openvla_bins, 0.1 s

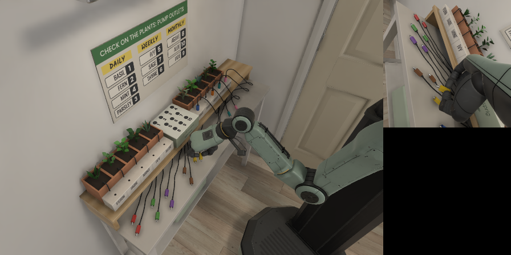R 31 111 1007, -11 49 87, -99 6 -16, 0, tips 23 41 128, 25 67 131, 8 53 82, -13 49 73. Base. Camera 884, 0 -70 -72

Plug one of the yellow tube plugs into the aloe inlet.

122 120 119 148 123 129 0 128 130 127 128 127 127 128 128 128 128 129 127 128 128 128
